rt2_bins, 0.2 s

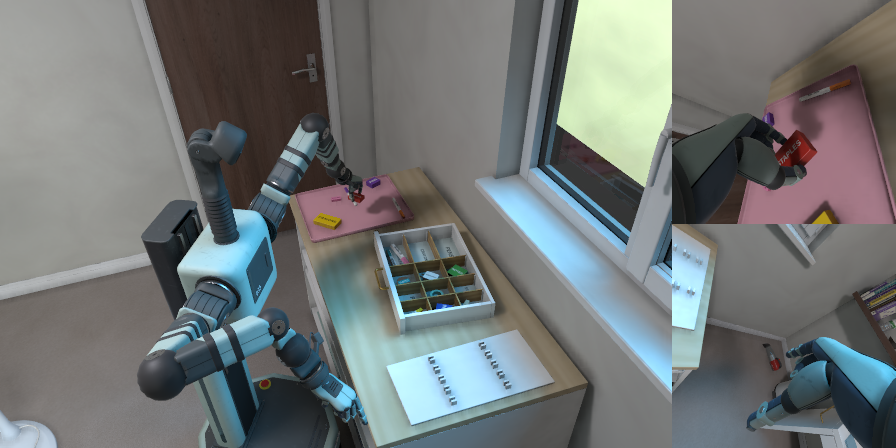R 440 -331 992, 1 0 -100, 97 -25 1, 61, tips 13 -11 103, 12 90 104, 5 37 62, -8 34 55. L 228 673 858, -1 0 -100, -34 -94 0, 19, tips 13 -17 104, 12 -60 105, 5 -37 55, -8 -34 50. Base. Camera 680 -967 2025, -25 76 -60, 96 25 -9

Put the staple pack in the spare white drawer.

0 128 128 128 128 128 128 62 128 128 128 128 128 128 128 128 128 128 128 128 161 111 130 128 128 112 242 128 128 128 128 128 128 128 128 128 128 128 127 128 128 128
